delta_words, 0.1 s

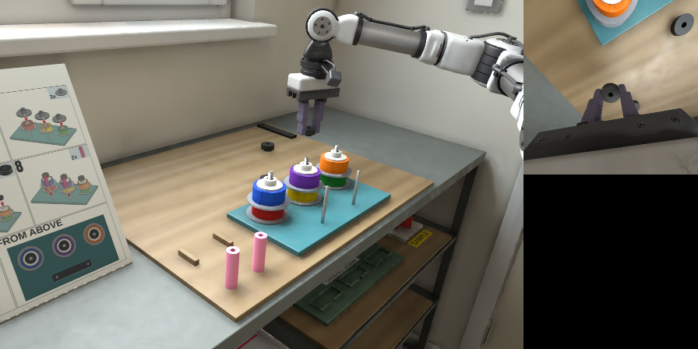R 128 312 956, 0 100 1, -85 0 -53, 29. Base. Camera 404, 3 41 91, 100 -7 0

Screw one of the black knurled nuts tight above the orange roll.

R right 16 up 22 near 50 ccw 21 close 10 B500500500
